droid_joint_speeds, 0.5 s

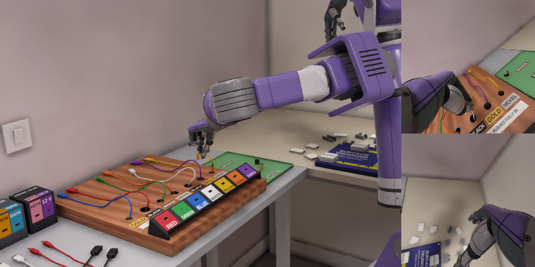R joints 135 27 -96 18 -90 106 -171, 561 -368 437, -44 18 -88, 83 -29 -47, 96, tips 15 -12 123, 21 106 124, 4 106 125, -13 107 122. L joints 80 88 -80 126 34 -53 71, 442 360 143, 14 3 -99, -97 -19 -15, 0, tips 15 -41 124, 17 -53 126, 7 -44 66, -10 -41 59. Torso joints 490. Base. Camera -763 1141 645, 80 -52 -29, -55 -83 -5

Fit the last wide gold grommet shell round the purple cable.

[0.00, 0.03, 0.00, 0.06, 0.00, 0.00, 0.03, 0.00, 0.000, 0.000, 0.000, 0.000, 0.000, 0.000, 0.000, 0.000, 0.000, 0.000, 0.000, 0.000, -0.01, 0.03, 0.00, -0.01, -0.01, 0.07, -0.01, 1.00, 0.000, 0.000, 0.000, 0.000, 0.000, 0.000, 0.000, 0.000, 0.000, 0.000, 0.000, 0.000, 0.000, 0.000, 0.000, 0.000]
